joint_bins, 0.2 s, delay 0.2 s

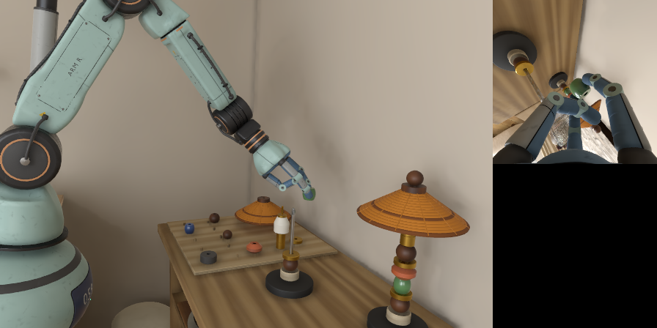R joints -14 17 117 88 -26 -62, 562 36 1034, 65 -27 -71, 66 -27 71, 35, tips 0 28 102, 21 10 152, -22 12 152. Torso joints 286. Base. Camera 256 -797 1265, 19 96 -19, 98 -19 3

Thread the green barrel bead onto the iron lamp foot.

135 122 139 110 132 142 36 128 128 128 128 128 128 128 128 128 128 128 128 128
